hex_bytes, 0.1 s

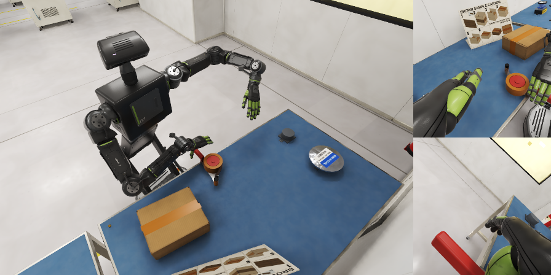R -73 985 786, 9 99 12, 64 -15 75, 96, tips 15 -23 118, 21 116 118, 4 117 119, -13 117 115, -29 114 95. L 170 785 918, -45 89 -1, -20 -9 98, 29, tips 55 -104 74, 27 -143 96, 5 -153 102, -18 -145 98, -40 -123 85. Base. Camera 1851, -2 75 66, 100 3 0

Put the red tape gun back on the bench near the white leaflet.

6EF7F47798968027DD000800800800800800800800800800800800800800800800800800800800800800B26800800800800800800800800800800800800800800800800800800
